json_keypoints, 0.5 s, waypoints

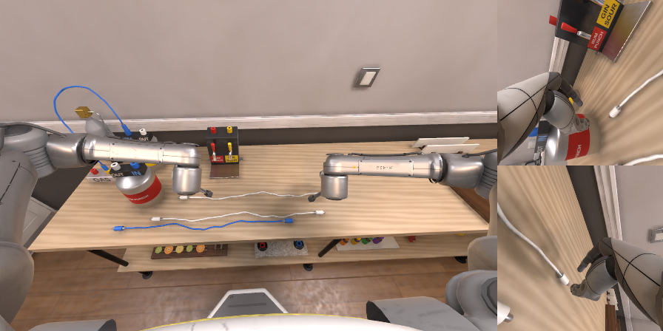R 543 -396 62, 3 -57 -82, 100 -2 5, 17, tips 15 27 134, 17 74 135, 7 47 80, -11 43 71. L 550 256 120, 5 58 -82, -100 1 -5, 17, tips 15 -28 134, 17 -74 136, 7 -47 80, -11 -43 71. Base. Camera 136 -5 664, 68 -4 -73, -5 -100 0
{"right": {"points": [538.6, -327.3, 160.5, 524.2, -395.5, 61.1, 560.9, -396.2, 63.0], "thumb": [14.7, 27.4, 134.3], "index": [16.7, 73.8, 135.2], "middle": [6.9, 46.9, 79.8], "ring": [-10.6, 43.5, 71.3]}, "left": {"points": [543.9, 186.8, 217.9, 531.6, 256.4, 119.1, 568.2, 255.8, 121.0], "thumb": [14.8, -27.8, 134.0], "index": [16.7, -74.2, 135.7], "middle": [7.2, -47.1, 79.6], "ring": [-10.8, -43.5, 71.3]}, "base": [0.0, 0.0, 0.000]}

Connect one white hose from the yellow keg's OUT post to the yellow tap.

{"right": {"points": [540.5, -330.2, 145.7, 526.3, -398.4, 46.3, 562.9, -399.1, 48.2], "thumb": [14.8, 27.2, 134.6], "index": [16.6, 73.4, 135.2], "middle": [6.7, 47.0, 79.8], "ring": [-10.5, 43.5, 71.4]}, "left": {"points": [545.1, 186.4, 146.2, 533.9, 255.6, 47.2, 569.6, 254.9, 49.1], "thumb": [15.2, -27.8, 134.0], "index": [16.3, -73.2, 135.6], "middle": [7.1, -47.2, 79.8], "ring": [-10.8, -43.5, 71.4]}, "base": [0.1, -0.1, 0.000]}
